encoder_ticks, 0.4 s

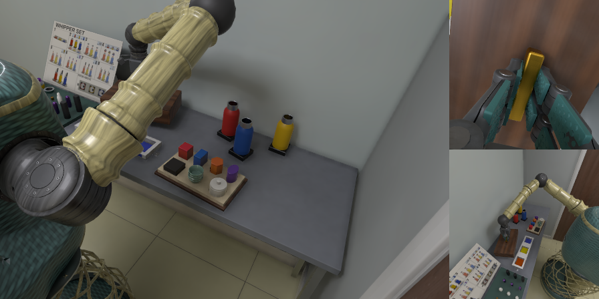R joints 120 6 58 94 -60 -62 -36, 700 165 144, 2 1 -100, 94 33 2, 16. Torso joints 635. Base. Camera -137 -627 765, 71 32 -63, 48 -87 10
3409,2118,2712,3121,1363,1338,1633,16,635,0,0,2048

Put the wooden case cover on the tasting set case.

3482,2220,2712,3235,1372,1323,1668,7,635,0,0,2048
